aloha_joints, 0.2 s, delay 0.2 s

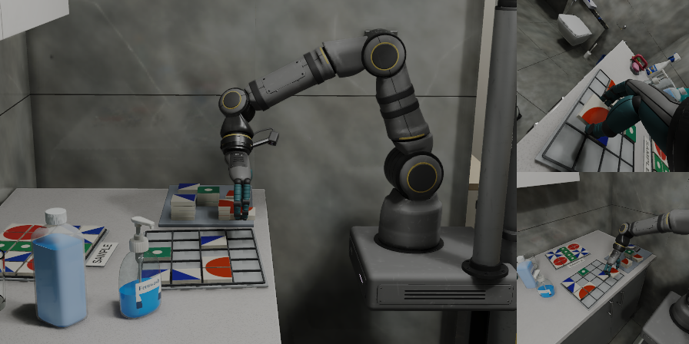R joints -8 11 -9 107 42 69 -108, 421 108 988, 0 0 -100, 1 100 0, 46, tips 13 9 105, 18 68 105, 3 69 105. Torso joints 518. Base. Camera 416 1590 1490, -2 -96 -27, -100 2 1
[-0.142, 0.189, -0.150, 1.866, 0.732, 1.199, -1.877, 0.58, 0.013, 0.009, 0.105, 0.018, 0.068, 0.105, 0.003, 0.069, 0.105, 0.518, 0.000, 0.000, 0.000]

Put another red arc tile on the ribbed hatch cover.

[-0.327, 0.284, -0.002, 1.801, 0.757, 1.010, -1.696, 0.40, 0.014, 0.021, 0.104, 0.017, 0.061, 0.104, 0.003, 0.064, 0.104, 0.518, 0.000, 0.000, 0.000]
